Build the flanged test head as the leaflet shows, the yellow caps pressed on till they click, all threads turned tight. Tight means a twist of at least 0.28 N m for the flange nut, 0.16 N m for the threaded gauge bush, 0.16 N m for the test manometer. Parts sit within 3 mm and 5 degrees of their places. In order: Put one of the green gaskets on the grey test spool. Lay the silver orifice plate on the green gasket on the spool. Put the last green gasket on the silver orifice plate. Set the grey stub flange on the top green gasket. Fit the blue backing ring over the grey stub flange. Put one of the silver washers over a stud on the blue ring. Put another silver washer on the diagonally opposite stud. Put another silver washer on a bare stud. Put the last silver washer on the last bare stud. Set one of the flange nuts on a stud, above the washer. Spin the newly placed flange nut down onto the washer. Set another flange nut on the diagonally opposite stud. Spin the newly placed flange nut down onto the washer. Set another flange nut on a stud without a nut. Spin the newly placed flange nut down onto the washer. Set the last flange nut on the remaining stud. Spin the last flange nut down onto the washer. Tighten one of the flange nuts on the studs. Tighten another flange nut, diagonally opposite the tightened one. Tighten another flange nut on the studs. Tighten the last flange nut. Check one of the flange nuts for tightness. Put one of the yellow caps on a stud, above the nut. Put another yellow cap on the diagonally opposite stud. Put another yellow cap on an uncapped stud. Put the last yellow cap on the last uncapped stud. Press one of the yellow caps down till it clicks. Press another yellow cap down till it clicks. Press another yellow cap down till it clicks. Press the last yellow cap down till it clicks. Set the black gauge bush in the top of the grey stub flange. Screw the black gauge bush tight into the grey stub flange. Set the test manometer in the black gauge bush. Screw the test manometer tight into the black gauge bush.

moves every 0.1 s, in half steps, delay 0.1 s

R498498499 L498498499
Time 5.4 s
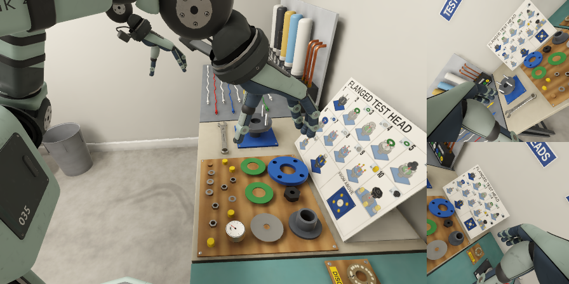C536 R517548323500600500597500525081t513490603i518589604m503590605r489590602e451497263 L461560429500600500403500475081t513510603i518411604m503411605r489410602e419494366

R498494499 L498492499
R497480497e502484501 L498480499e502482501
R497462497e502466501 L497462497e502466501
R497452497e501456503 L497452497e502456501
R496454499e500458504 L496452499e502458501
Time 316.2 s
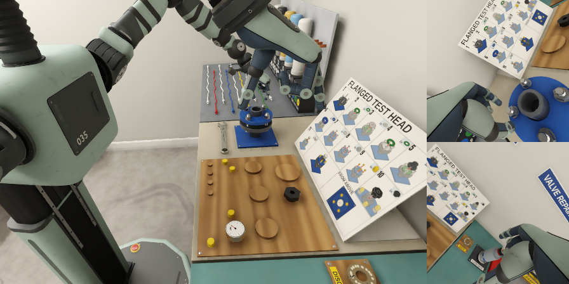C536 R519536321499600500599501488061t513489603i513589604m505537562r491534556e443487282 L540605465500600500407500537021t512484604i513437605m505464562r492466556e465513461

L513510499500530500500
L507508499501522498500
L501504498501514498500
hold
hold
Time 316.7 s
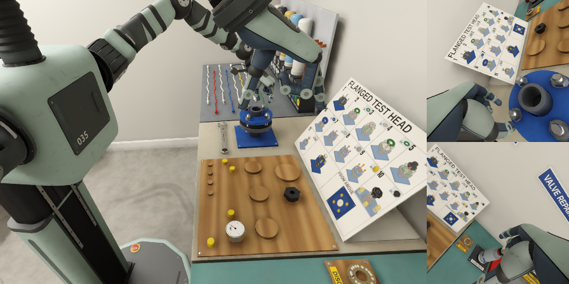C536 R519536321499600500599501488061t513489603i513589604m505537562r491534556e443487282 L543607465500600500418500557021t512484604i513437605m505464563r492466556e469519462

hold
hold
L497514497
L498530495
L498534495
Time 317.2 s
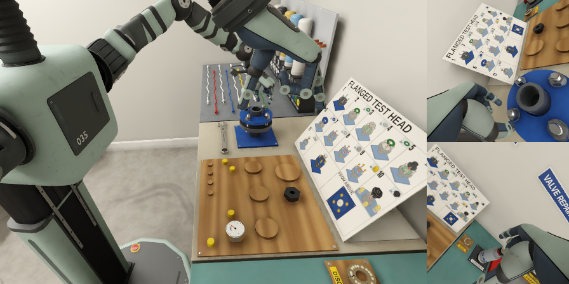C536 R519536321499600500599501488061t513489603i513589604m505537562r491534556e443487282 L543611465500600500417500556021t512484604i513437605m505464563r492466556e470521462

L499526497
L498514499
hold
L497498497
Lt500499500i500501500
Lt500496500i500504500
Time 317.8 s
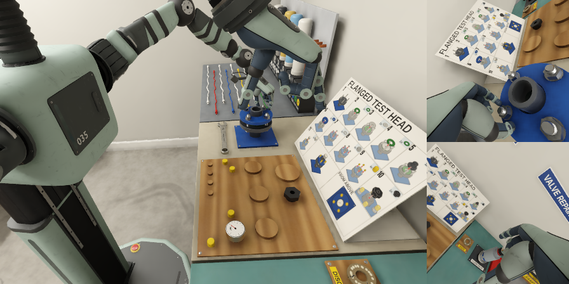C536 R519536321499600500599501488061t513489603i513589604m505537562r491534556e443487282 L543615465500600500417500556021t512484604i513437605m505464563r492466556e471524462

hold
Lt500496500i500504500
Lt500497500i500504500
Lt500497500i500504500
Lt500497500i500504500
Lt500497500i500504500
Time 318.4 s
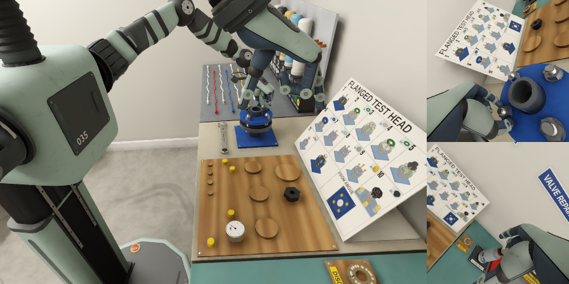C536 R519536321499600500599501488061t513489603i513589604m505537562r491534556e443487282 L543615465500600500417500556012t513478604i513443605m505464563r492466556e471524462

Lt500497500i500505500
Lt500497500i500505500
Lt500497500i500505500
Lt500501500i500502499
L496498499t501487496i502515495m500500498r500500498
Lt503474489i505527487m500500497
L496498499500504500500t504466482i507534480r500500497
L496498499500522500500t504467483m500500497
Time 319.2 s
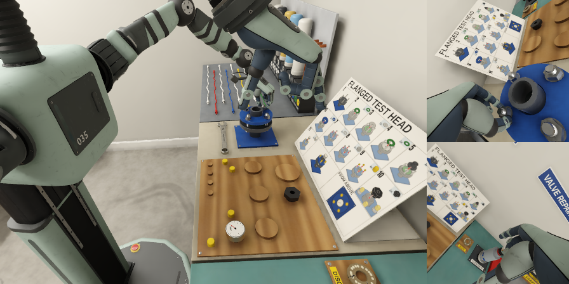C536 R519536321499600500599501488061t513489603i513589604m505537562r491534556e443487282 L543615465500600500417500556005t513474604i513449605m505464561r492466554e471524462

L496496499500538500500t504467483m500500497r500500498
L499498497500546500500r500500498
L499498497500548500500i507534480m500500497r500500498
L497498497500550500500i507533480r500500498
L499498497500550500500
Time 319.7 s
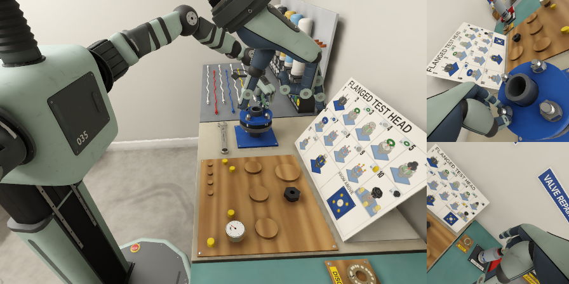C536 R519536321499600500599501488061t513489603i513589604m505537562r491534556e443487282 L543615465500600500443500582005t513474604i513449605m505464557r492466551e474537463

L498498499500548500500m500500498r500500498
L498498499501548498500
L498498499503548499500
L498498499502546501500m500499498r500499498
L497498497497528501500
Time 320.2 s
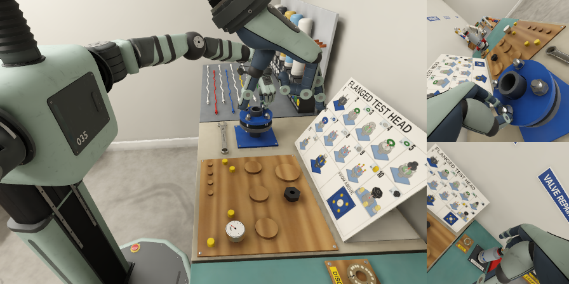C536 R519536320499600500599501488061t513489603i513589604m505537562r491534556e443487282 L543615465500600501485499599004t517473604i513448605m505464554r492466549e480556455

hold
L494498498500502500500t497468483r500499499
hold
hold
hold
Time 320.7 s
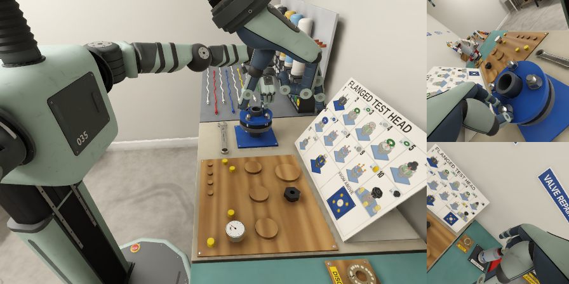C536 R519536321499600500599501488061t513489603i513589604m505537562r491534556e443487282 L543615465500600499493501600004t518472603i513448605m505463553r492464547e481559453

L496498499503484499500t498476490i505527487e481470531
L494498498503472499500t499491497i502510497
L493498497498476499500t500501500i500499500
L496498499499484502500e494480510
L497498497502468501500
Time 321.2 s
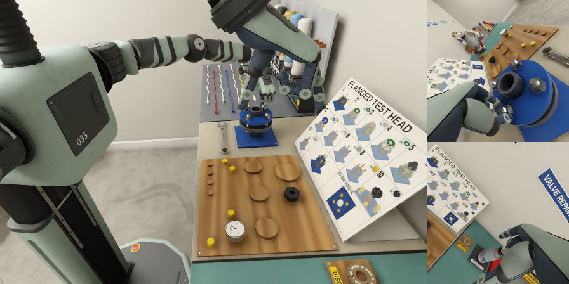C536 R519536321499600500599501488061t513489603i513589604m505537562r491534556e443487282 L543615465500600500479500598007t516474604i513446606m505463553r492464547e477551460

L496498494500442500500t501501500i500500499
L493498495498424499500t501502500i500498500e478396513
L494498498498416499500t499506500i499493500m500500502r500501502e475396503
L494496498500412500500t497509500i499489500m500501506r500501504
L494496498502412501500t496509500i500489500m500501507r500500505
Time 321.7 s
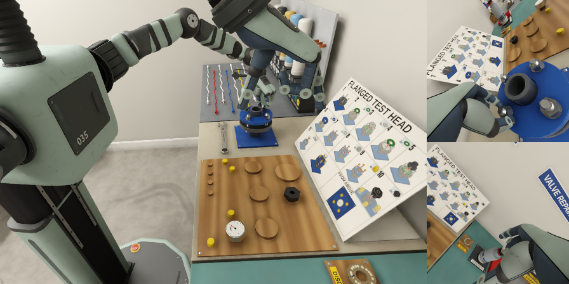C536 R519536321499600500599501488061t513489603i513589604m505537562r491534556e443487282 L543615465500600499427500569014t517479604i513443605m505463554r492465548e471526462

L496498499502414501500t496504500i500495500m500501506r500501505
L496498499500412500500i501500500m500500504r500501505
L496498499501436498500i500502500
L499496497501470498500
Lm500500501
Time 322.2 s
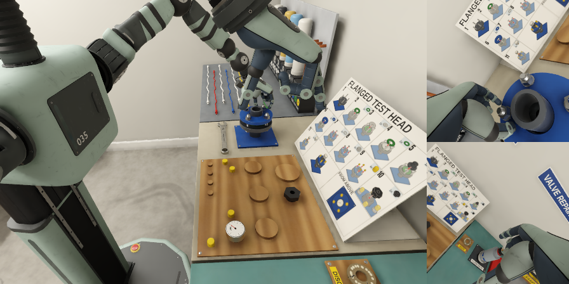C536 R519536321499600500599501488061t513489603i513589604m505537562r491534556e443487282 L542615465500600500400500507022t513485604i513436605m505464561r492466555e469516459

hold
hold
L497498497502504501500
L497498497502508501500
L499498497500514500500
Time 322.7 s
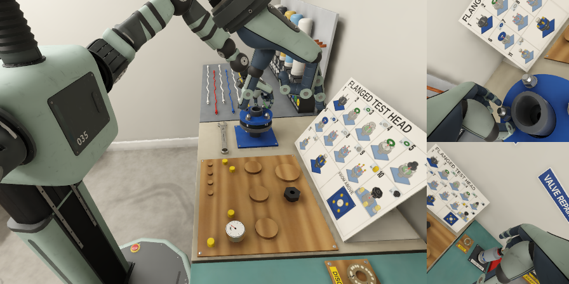C536 R519536321499600500599501488061t513489603i513589604m505537562r491534556e443487282 L543615465500600500400500507022t513485604i513437605m505464562r492466555e469516459

L498498499500518500500
L498500499500518500500
L498498499501514498500
L498498499501508498500
hold
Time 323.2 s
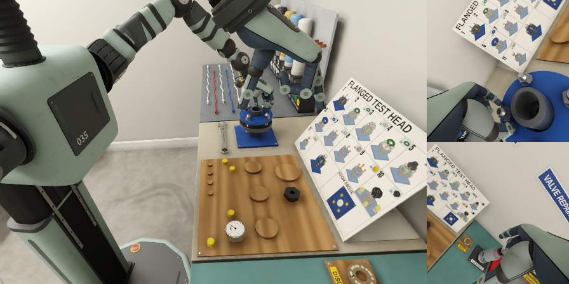C536 R519536321499600500599501488061t513489603i513589604m505537562r491534556e443487282 L543615465500600500402500521022t513485604i513437605m505464562r492466555e469517460

hold
hold
Lt500497500i500503500
Lt500496500i500504500
Lt500496500i500504500
Lt500496500i500504500
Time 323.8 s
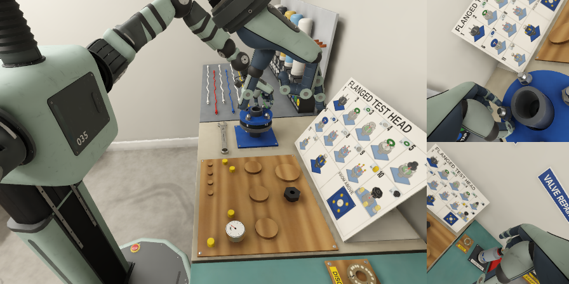C536 R519536321499600500599501488061t513489603i513589604m505537562r491534556e443487282 L543615465500600500402500521018t513482604i513440605m505464562r492466555e469518460

Lt500496500i500504500
Li500504500
Lt500496500i500504500
Lt500496500i500504500
Lt500496500i500504500
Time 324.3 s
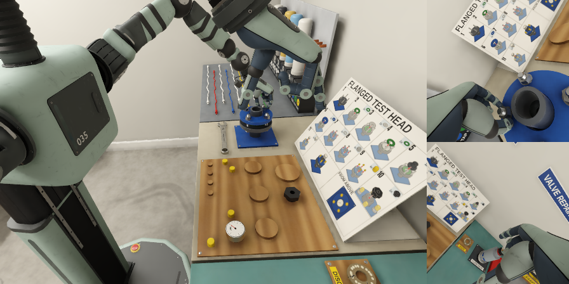C536 R519536321499600500599501488061t513489603i513589604m505537562r491534556e443487282 L543615465500600500402500521010t513477604i513445605m505464562r492466555e469517460

Lt500496500i500504500
Lt500499500i500501500
Lt501487496i502513495m500500499r500500499
Lt503474489i505526488m500500497r500500498
Lt504466482i507533481
L496498499500512500500t504467483m500500497r500500498
L497496497500532500500t504467483m500500497r500500498
L499496497500544500500i507532481r500500498
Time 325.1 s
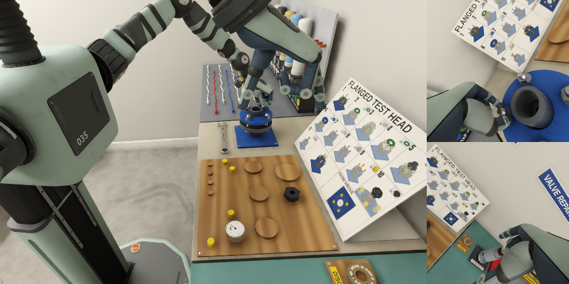C536 R519536321499600500599501488061t513489603i513589604m505537562r491534556e443487282 L543615465500600500404500527004t514473604i513448605m505464559r492466553e469519461

L499496497500548500500m500500497r500500498
L497496497500548500500
L497498497500546500500t501467483m500500497r500500498
L497498497500536500500
L495496496
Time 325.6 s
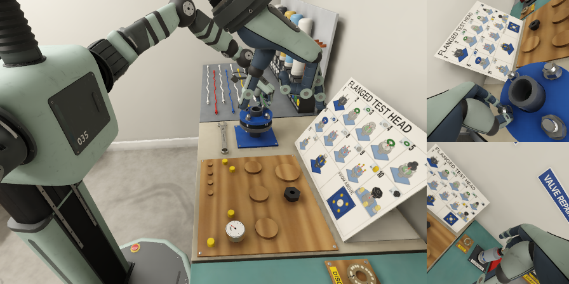C536 R519536321499600500599501488061t513489603i513589604m505537562r491534556e443487282 L543615465500600501423500564004t518473604i513448605m506464555r492466550e472527462

Lt497468483m500499499r500499498
hold
hold
L495496496498508499500
L496498494498522499500t497468483i507533481m500499499r500499499
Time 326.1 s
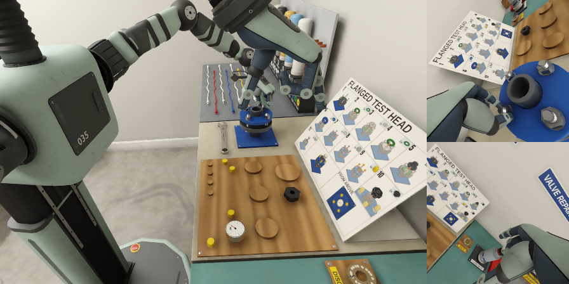C536 R519536321499600500599501488061t513489603i513589604m505537562r491534556e443487281 L543615465500600500426500568005t518473604i513448605m506463553r492465548e472528462

L496498494500532500500
L496496494500534500500
L495498496500526500500
Lt496468483i507534480r500499500
hold
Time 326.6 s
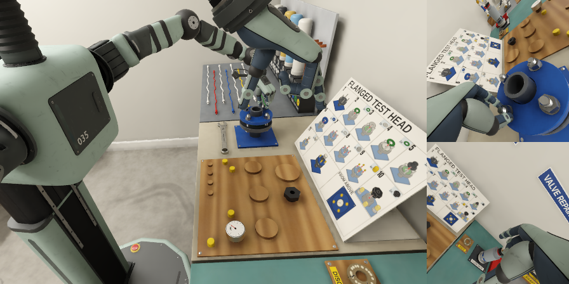C536 R520536321499600500599501488061t513489603i513589604m505537562r491534556e443487282 L543615465501600500445500583005t518473604i513448605m506462553r492464547e474536463

hold
L495498496500504500500
L496498494500520500500
L496498494500536500500t495468483
L495498496502544501500
